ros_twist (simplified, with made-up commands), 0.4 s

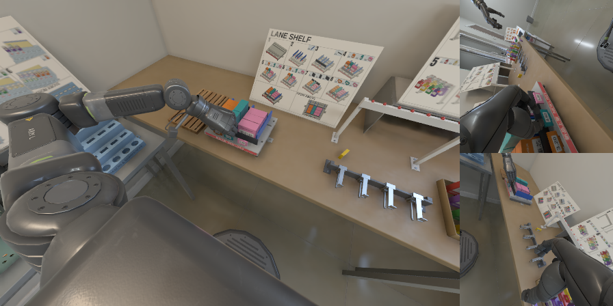R 293 -403 209, 0 1 -100, 71 70 1, 79, tips 15 0 124, 24 94 126, 6 94 125, -10 40 66, -21 39 60. L 410 240 78, 48 -1 -88, 1 100 -1, 3, tips 14 -34 124, 15 -61 125, 7 -43 74, -10 -40 66, -21 -39 59. Base. Head 29 52. Camera 81 35 500, 49 30 -82, 49 -87 -3

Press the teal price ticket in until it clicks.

right_twist: {linear: {x: 0.002, y: 0.002, z: 0.000}, angular: {x: 0.00, y: 0.00, z: 0.00}}
right_gripper: {position: 0.079}
right_thumb: {thumb_x: 0.000, thumb_y: 0.000, thumb_z: 0.000}
right_index: {index_x: 0.000, index_y: 0.000, index_z: 0.000}
right_middle: {middle_x: 0.000, middle_y: 0.000, middle_z: 0.000}
right_ring: {ring_x: 0.000, ring_y: 0.000, ring_z: 0.000}
right_little: {little_x: 0.000, little_y: 0.000, little_z: 0.000}
left_twist: {linear: {x: 0.002, y: 0.101, z: 0.020}, angular: {x: 0.00, y: 0.00, z: 0.00}}
left_gripper: {position: 0.000}
left_thumb: {thumb_x: -0.001, thumb_y: -0.004, thumb_z: -0.002}
left_index: {index_x: 0.000, index_y: -0.001, index_z: 0.000}
left_middle: {middle_x: -0.002, middle_y: 0.000, middle_z: 0.000}
left_ring: {ring_x: -0.002, ring_y: 0.000, ring_z: -0.001}
left_little: {little_x: 0.000, little_y: 0.000, little_z: 0.001}
cmd_vel: {linear: {x: 0.000, y: 0.000}, angular: {z: 0.000}}
head: {pan: 0.00, tilt: 0.00}
